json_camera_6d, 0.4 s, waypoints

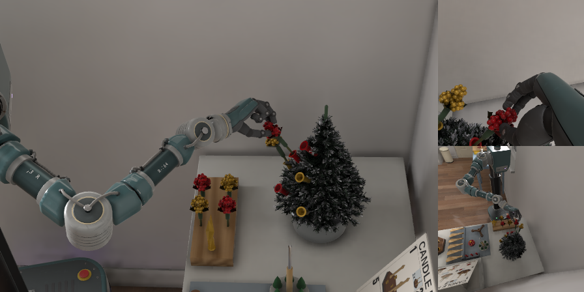R 121 -48 1759, 81 37 45, 25 -92 31, 17, tips 14 31 123, 23 64 125, 6 63 125, -10 43 56, -22 41 51. Camera 1530, -6 -71 -71
{"arm": {"position": [0.121, -0.048, 1.759], "rotation": [-0.531, 0.141, 0.836, 0.247, -0.917, 0.312], "gripper": 0.017, "thumb": [0.014, 0.031, 0.123], "index": [0.023, 0.064, 0.125], "middle": [0.006, 0.063, 0.125], "ring": [-0.010, 0.043, 0.056], "little": [-0.022, 0.041, 0.051]}}

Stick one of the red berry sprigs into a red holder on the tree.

{"arm": {"position": [0.131, -0.035, 1.764], "rotation": [-0.530, 0.141, 0.836, 0.251, -0.915, 0.314], "gripper": 0.002, "thumb": [0.016, 0.041, 0.121], "index": [0.022, 0.058, 0.123], "middle": [0.006, 0.058, 0.123], "ring": [-0.010, 0.043, 0.056], "little": [-0.021, 0.041, 0.051]}}
